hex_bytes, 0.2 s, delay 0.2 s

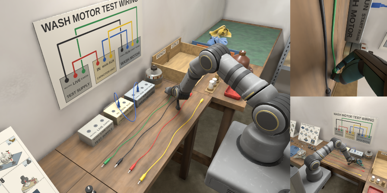R 163 732 1015, 42 64 64, -82 -3 57, 2, tips 12 28 105, 13 48 106, 6 37 60. Base. Camera 742, 0 60 80, 100 0 0

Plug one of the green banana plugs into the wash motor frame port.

779806796800800800FFF8008008008008008008008017EA800800800
